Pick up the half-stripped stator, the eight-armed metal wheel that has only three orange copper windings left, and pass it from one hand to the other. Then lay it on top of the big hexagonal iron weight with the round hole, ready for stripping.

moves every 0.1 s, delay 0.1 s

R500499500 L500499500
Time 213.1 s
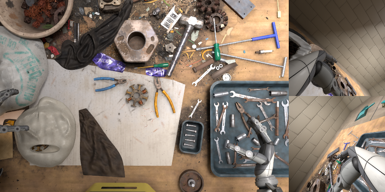C587 R584698230429521567570527566104t509490633i525612635m507613635r489613631e597690091 L403691247594508533533502406104t509510633i525388635m507387635r489387631e343676123

hold
Rr500489501
Rr499455493
Ri501500500r499438468
Rr500450443
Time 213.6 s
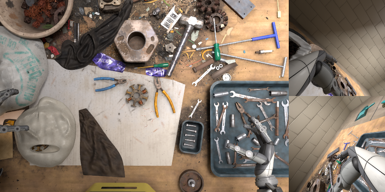C587 R584698230429521567570527566104t509490633i525612635m507613635r488565620e597690092 L403691247594508533533502406104t509510633i525388635m507387635r489387631e343676123

Rr500479452
hold
Rr501500493
Rr501500498
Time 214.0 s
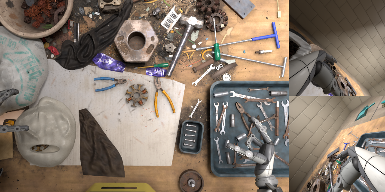C587 R584698230429521567570527566104t509490633i526612635m507613635r488544573e597690091 L403691247594508533533502406104t509510633i525388635m507387635r489387631e343676123

hold
Lr499511501
Lr499545493
Li501500500r500562468
Lr501550444
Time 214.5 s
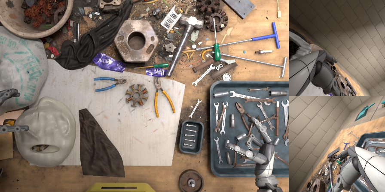C587 R584698230429521567570527566104t509490633i526612635m507613635r489544572e597690091 L403691247594508533533502406104t509510633i525388635m507387635r487421628e343676123

Lr502521452
Lr501504476
Lr500500493
hold
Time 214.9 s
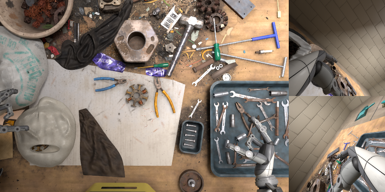C587 R584698230429521567570527566104t509490633i526612635m507613635r489544572e597690091 L403691247594508533533502406104t509510633i526388635m507387635r489457573e343676123

R494500502500499498500 L503500502500501502500r500500499
R485502506499497495500 L508501506500502504500
R473504511498494492500 L514503512499503507500
R463505515497492488500 L518504516498504510500
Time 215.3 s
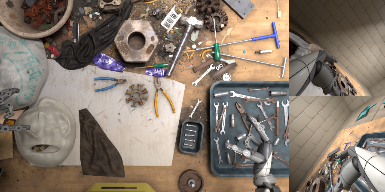C587 R580699232428525565569525568104t509490633i526612635m507613635r489544572e596692095 L406691249594512531531503405104t509510633i526388635m507387635r489457572e343675128

R457506517496491486500 L522505520498504512500
R455506518496491485500 L524506521498505513500
R453506518496490485500 L526506522497506514500
R453506518496490485500e499507539 L526506523497506514500
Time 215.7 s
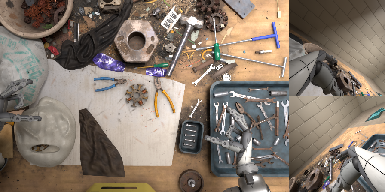C587 R561703239427544553564515575104t509490633i526612635m507613635r489544572e593697109 L415695257593529524523505403104t509510633i526388635m506387635r489457572e341669144

R453507519496490486500 L526506523497505514500
R453509519496490486500 L526506522497505514500
R454514518496490486500 L527506523498506515500
R457520516496491487500 L527506523498506515500
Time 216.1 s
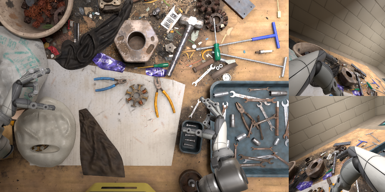C587 R541708246432562540555506583104t509490633i526612635m507613635r489544572e589701126 L427699267587547514514504401104t509510633i526388635m506387635r489457572e343659163

R461527515497493489500 L528506523498505514500
R464533514498494491500 L529506524497505514500
R468537512498495492500e479507519 L529507524497505514500
R471538511498495493500 L528506523498505513500
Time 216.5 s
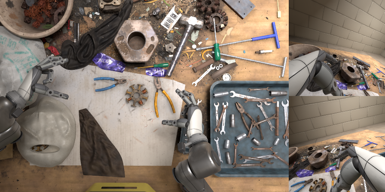C587 R525721252439573530546502589104t509490633i526612635m507613635r489544572e580704137 L439704277577564505505502400104t509510633i526388635m506387635r489457572e351647184

R474535510498496494500 L525506521499504512500
R478531508499497495500 L522505518499503510500
R483523506499497496500 L517503513499503507500
R487517504499498497500 L513502510499502505500
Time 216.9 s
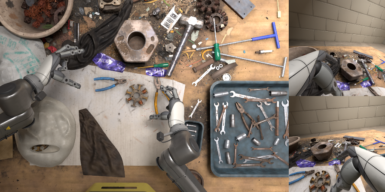C587 R515735256444579525542500591104t509490633i526612635m507613635r489544572e573706142 L447707284567574500499501400104t509510633i526388635m506387635r489457572e360641196

R492510503500499498500 L508500506500501504500
L504499502
hold
hold
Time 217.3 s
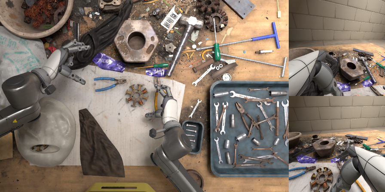C587 R512740257446581524540500592104t509490633i526612635m507613635r489544572e570707143 L451708287563578498497500400104t509510633i526388635m506387635r489457572e364637201

hold
hold
hold
R500498500 L500498499
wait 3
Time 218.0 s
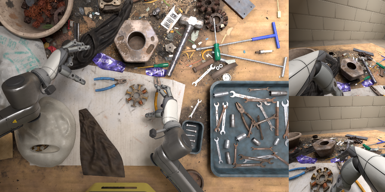C587 R512740257446581524540500592104t509490633i526612635m507613635r489544572e570707143 L451708287563578498497500400104t509510633i526388635m506387635r489457572e364637201

R497507501
R494516503
R491524504
R489526505e485504504
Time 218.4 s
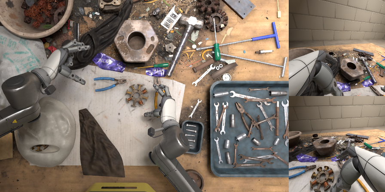C587 R510744258446581523540500592104t509490633i526612635m507613635r489544572e568708144 L451708287563578498497500400104t509510633i526388635m506387635r489457572e364637201

R487525505
R487522505
R487518504
R488513503e490500507
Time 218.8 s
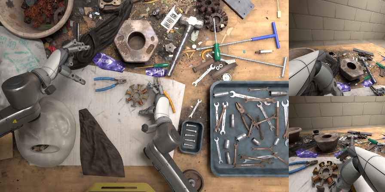C587 R505755260446581523540500592104t509490633i526612635m507613635r489544572e561709145 L451708287563578498497500400104t509510633i526388635m506387635r489457572e364637201

R491508503e498498509
R493505502e500498507
hold
R499500500
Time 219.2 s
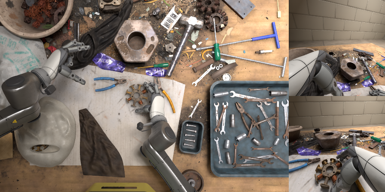C587 R501759261446581524540500592104t509490633i526612635m507613635r489544572e558709148 L451708287563578498497500400104t509510633i526388635m506387635r489457572e364637201

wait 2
Rt501505501i500496501m500496500
Rt501507501i500495501m500495500
Ri500495500m500495500
Rt501504499i500497499m500494500
Rt501503499i500497499m500494500
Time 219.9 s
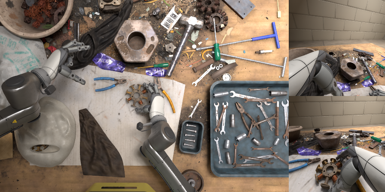C587 R501759261446581524540500592095t510497634i526606636m507609635r489544572e558709148 L451708287563578498497500400104t509510633i526388635m506387635r489457572e364637201

Rt501504500i500495500m500494500
Rt501506500i500494500m500494500
Rt501506500i500499500m500494500
Rt501506500m500495500
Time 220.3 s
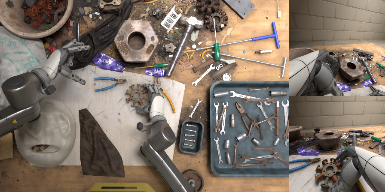C587 R501759261446581524540500592084t511502634i526602635m507602635r489544572e558709148 L451708287563578498497500400104t509510633i526388635m506387635r489457572e364637201

Rt501506500m500495500
Rt500503500i500498500m500499500
Rt501515500i500491501m499493500r500500498
Rt502529498i499484501m499486499r500500497
Rt503538495i499481501m499480498r500500497
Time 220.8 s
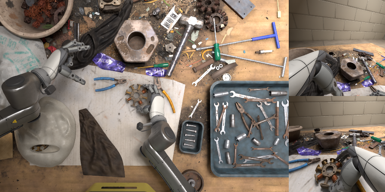C587 R501759261446581524540500592074t512508634i526599635m507598635r489544570e558709148 L451708287563578498497500400104t509510633i526388635m506387635r489457572e364637201

Rt502537494r500500497
Rt503538493i498481499m500480497r500500497
Rt503537493r500500497
Rt503538493i498480499m500479497r500501497
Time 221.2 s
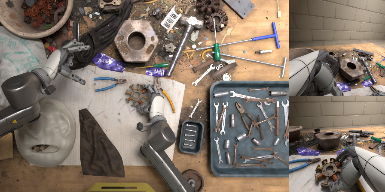C587 R501759261446581524540499592072t512510634i526597636m507598635r489544566e558709148 L451708287563578498497500400104t509510633i526388635m506387635r489457572e364637201

Rt503538493m500478497r500501497
R500496500t503539493i498479499r500501497 L503500499
R500489500t503539492r500501497 L508502498
R500478502t503539492 L513505497e508506504
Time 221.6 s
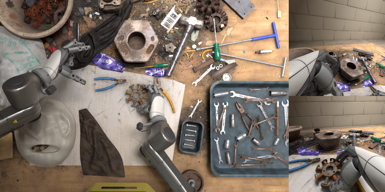C587 R501758261446581524540500592072t512510634i527597636m507598635r489545562e558709148 L452708287563578498497500400104t509510633i526388635m506387635r489457572e364637201

R500468504t503539492r500501498 L518507497e511509505
R500460510500498500500t503539492r500501499 L522509496e513515504
R500456518499496500500t503539492m499477496 L524510495
R501458524499494501500t503539492 L524510495
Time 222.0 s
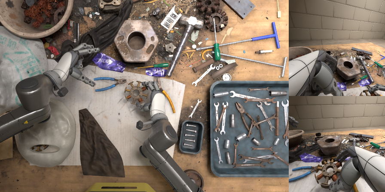C587 R501742265446581522538500593071t512510634i527597636m507598635r489546560e564706155 L461713285563578498497500400104t509510633i526388635m506387635r489457572e370643202

R501463527500494501500t503539492e516480536 L523509496
R502469526500494500500t503539492 L520508496499500500500
R501473523500495500500t503539492 L516506497
R501479518500496500500t503539492 L513504498
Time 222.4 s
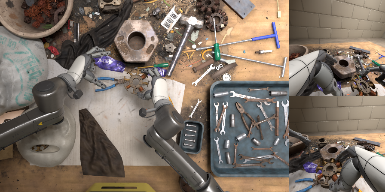C587 R501731275444581517530501595071t512510634i526597636m506598635r489546560e569699166 L469716284563578497497499400104t509510633i526388635m506387635r489457572e374647204

R501485514500497501500t503539492 L510503498
R501490509t503539492 L507502498
Rt503539492 L503501499
R500497500501500500500t503539492
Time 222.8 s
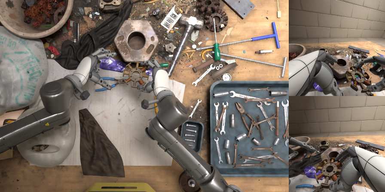C587 R501726280443581515527501596071t512510634i526597636m506598635r489546560e570694173 L473718283563578497497499400104t509510633i526388635m506387635r489457572e377650204

Rt503539492
Rt503539492
Rt503539492 L504501499501499500500
Rt503539492 L510504498501499501500
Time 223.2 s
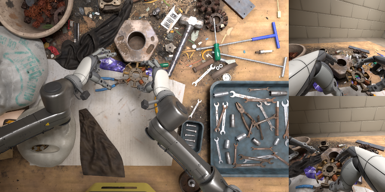C587 R501726280443581515527501596071t512510634i526597636m506598635r489546560e570695173 L473718283563578498498499400104t509510633i526388635m506387635r489457572e378651204

Rt503539492 L517508497501499502500
Rt503539492 L522509498501499503500
Rt503539492 L523511498501499502500
Rt503539492 L521510498501499502500
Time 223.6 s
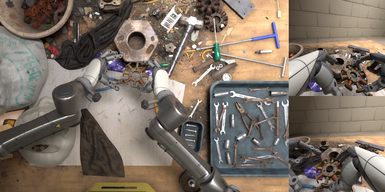C587 R501726280443581515527501596071t512510634i526597636m506598635r489546560e570695173 L480722283560580499499500400104t509510633i526388635m506387635r489457572e382655205

Rt503539492 L518509498
Rt503539492 L516506499e515507502
Rt503539492 L512504499e512505502
Rt503539492 L509502500e509505501
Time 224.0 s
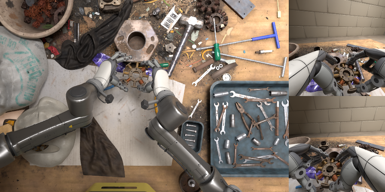C587 R501726280443581515527501596071t512510634i526597636m506598635r489546560e570695173 L488726282559580500499500400104t509510633i526388635m506387635r489457572e391660206

Rt503539492 L506502499e506504500
Rt503539492
Rt503539492
Rt503539492
Rt503539492
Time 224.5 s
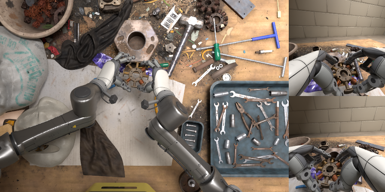C587 R501726280443581515527501596071t512510634i526597636m506598635r489546560e570695173 L490727282559580500499501400104t509510633i526388635m506388635r489457572e392661206

Rt503539492 Lt501495501i500504501m500503500
Rt503539492 Lt501493501i500506501m500505500
Rt503539492 Li500505500m500505500
Rt503539492 Lt501496500i500504500m500505500
Rt503539492 Lt501497500i500503500m500505500
Rt503539492 Lt500499500i500504500m500505500
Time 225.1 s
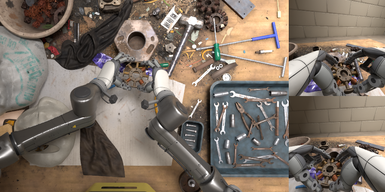C587 R501726280443581515527501596071t512510634i526597636m506598635r489546560e570695173 L490727282559580500499501400092t510503634i526395636m506394635r489457572e392661206

Rt503539492 Lt500502500i500504500m500505500
Rt503539492 Li500504500m500505500
Rt503539492 Li500498500m500505500
Rt503539492 Lm500505500
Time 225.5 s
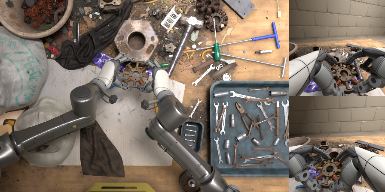C587 R501726280443581515527501596071t512510634i526597636m506598635r489546560e570695173 L490727282559580500499501400088t510504634i526399636m506400635r489457572e392661206

Rt503539492 Lm500505500
Rt503539492 Lm501500500
Rt503539492 Lt500487502i500506501m500506500r500500498
Rt503539492 Lt501472501i499513501m500513498r500500497
Rt503539492 Lt501462499i499518501m500518497r500500497
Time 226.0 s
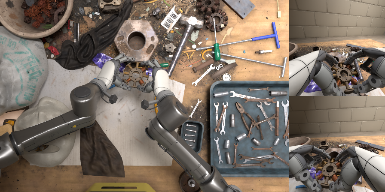C587 R501726280443581515527501596071t512510634i526597636m506598635r489546560e570695173 L490727282559580500499501400085t510502634i526398636m507404635r489457571e392661206

Rt503539492 Lt501466498r500500497
R499498500t503539492 Lt501467497i499515500m500519497r500500497
Rt503539492 Lt501467497r500500497
Rt503539492 Lt501467497r500499497
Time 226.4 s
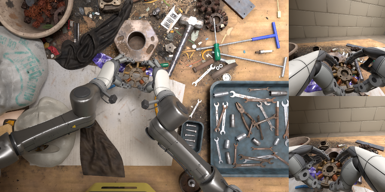C587 R501726280443581515527501596071t512510634i526598636m506598635r489546560e570695173 L489727282559581500499501400074t511495635i526403636m507406635r489457566e392661206

Rt503539492 Lt501467497r500499497
Rt503539492 Lt500467497r500499497
R499499500t502534495i498481500m501480498r500500501 L501498500t500467497r500499497
R499499501t499513501i499495502m501494500r500498505 L501498502t500467497
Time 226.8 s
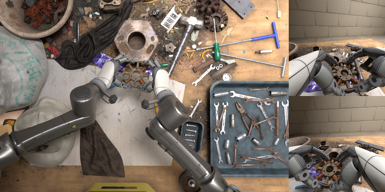C587 R501726280443581515527501596071t512510634i526598636m506598635r489546560e570695173 L489727282559581500500501400074t511495635i526403636m507406635r489455562e392661206

R499499502t498492501i499505501m501509500r500497507 L501499503t500467497r500499498
R499499502t497484500i499511500m501514500r500499506 L501498502t500467497r500498499
R499499502t497481498i499512498m501515499r500499506 L501497502t500468497
R499500503t498484496i500511497m500507499 L501497502t500468497
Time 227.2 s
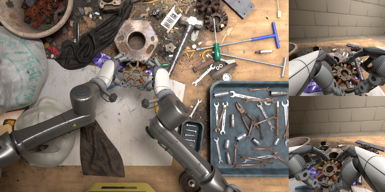C587 R501725281443581515527501596086t510502635i525603637m507606636r489544567e570694174 L489727283559581500499500400074t511495635i526403636m506406635r489454560e392660206

Rt499494498i500505498 L499498503t500467497
R500499501t500499500i500502500m500499500r500500501 L499498503t500467497
L499498503t500467497
R499499500 L500498502t500467497
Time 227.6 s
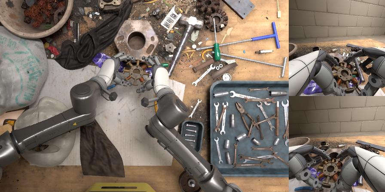C587 R501726282443581515527501596104t509489633i525613634m507613635r489543571e570694174 L489727285559581500499500400074t511495635i526403636m506406635r489453560e393660207

R499499500 L500498502t500467497
R499499501 L500498503t500467497
R500497501 L500498503t500467497
R501493501 L500497502t500467497
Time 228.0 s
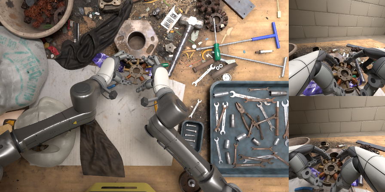C587 R501726282443581515527501596104t509490633i525613635m507613635r489543571e569694175 L489727286559581500499501400074t511495635i526403636m506406635r489453560e394660207

R506488499 L500497502t500467497
R513484496 L499498503t499467497
R521480491e524492496 L499498504501498500500t499467497
R528475484 L499498504501496500500t499467497
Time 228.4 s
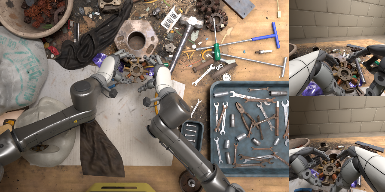C587 R504721281443581516527501596104t509490633i525613635m507613635r489543571e575692174 L489727287559581500500501400074t511495635i526403636m506406635r489453560e395660207

R533474476 L500500505500493500500t499467497
R535477472 L500501508500490500500t499467497
R533480472 L499502512500487500500t499467497
R528484474 L499503514500484499500t499467497e518513497
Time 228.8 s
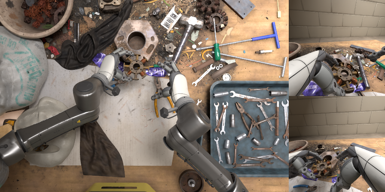C587 R519711271443581516527500596104t509490633i525613635m507613635r489543571e590689165 L489728290558581507512501401074t511495635i526403636m506406635r489453560e399664206

R522487479 L499504517500484499500t499467497e522512498
R516491485 L500507520500486500500t499467497
R510494490 L499510521500489500500t499467497
L499510520501493500500t499467497
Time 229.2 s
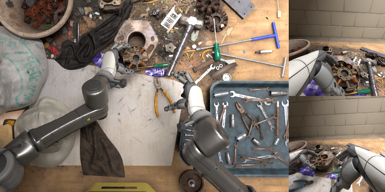C587 R527706263443581516527500596104t509490633i525613635m507613635r489543571e598686158 L489731299556581519532500405074t511495635i526403636m506406635r489453560e409668205

L499509518t499467497
L500507514t499467497
L499504508501499500500t499467497
Lt499467497
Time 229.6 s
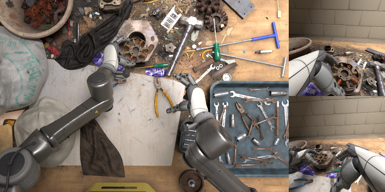C587 R528706263443581515527501596104t509490633i525613635m507613635r489543571e598686158 L489735306555581521536500407074t511495635i526403636m506406635r489453560e417670205

Lt499467497
L500498500500500500500t498467497
Lt498467497
Lt498467497
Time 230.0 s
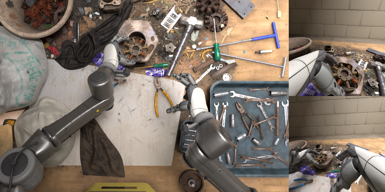C587 R528706263443581515527501596104t509490633i525613635m507613635r489543571e598686158 L489736306555581522537500407074t511495635i526403636m506406635r489453560e417670205

Lt498467497
Lt498467497
L499497500t498467497
Lt498467497
L499497500t498467497
Lt498467497
Lt498467497
Lt498467497
Lt498467497
L499500499501500499500t498467497
